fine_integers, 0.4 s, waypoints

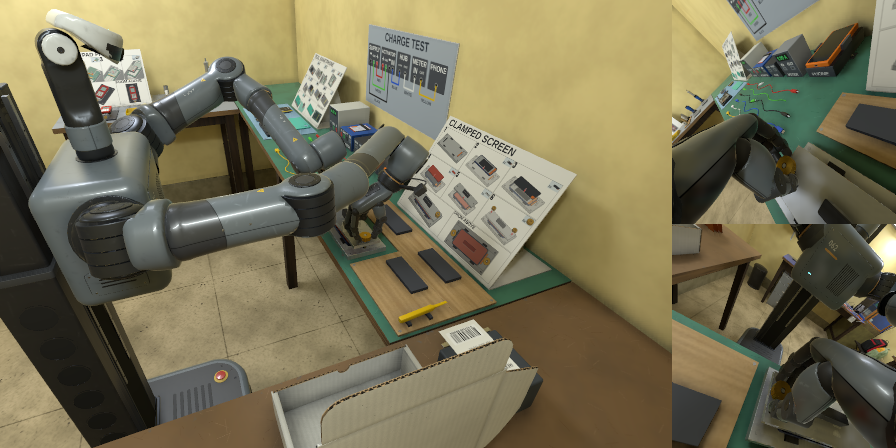R 576 -65 856, -1 -1 -100, -98 17 1, 25, tips 17 23 124, 25 64 126, 6 65 125, -13 40 67. L 577 136 856, 0 0 -100, -37 -93 0, 24, tips 17 -26 123, 25 -66 125, 6 -67 125, -13 -40 67. Base. Camera 228 -766 1398, 30 78 -55, 93 -36 0
57650,-6492,85590,20090,-23945,88,2466,1710,2290,12360,2498,6352,12556,560,6460,12490,-1308,3995,6657,57655,13631,85648,-30858,5875,36,2422,1680,-2558,12338,2521,-6577,12487,560,-6683,12496,-1312,-4036,6659,0,0,0

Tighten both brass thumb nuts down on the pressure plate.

57622,-6489,85559,15006,-27474,232,539,1999,5201,11460,2398,4633,11988,560,5034,11934,-1308,3995,6357,57650,13569,85621,-29077,11864,40,587,1889,-4658,11748,2439,-5262,12096,560,-5562,12048,-1312,-4036,6459,-1,1,0
